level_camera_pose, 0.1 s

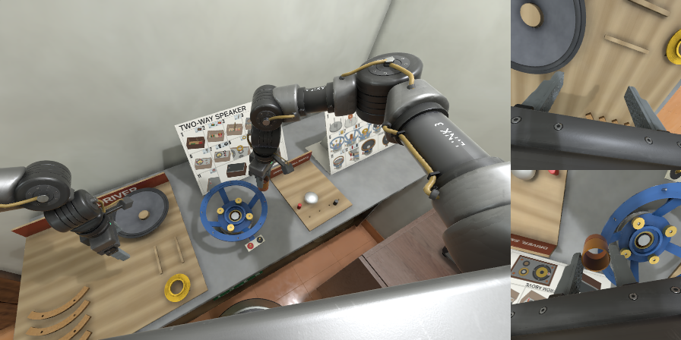R 27 583 412, 0 100 1, -50 1 -86, 38. L -402 631 216, 0 100 0, 55 0 -83, 88. Base. Camera 763, 0 79 61, 100 0 0
R507646353500600501450501414038 L400658304500600500555500417088 B500500500

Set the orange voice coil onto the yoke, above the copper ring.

R494646345500600501450500414035 L399658304
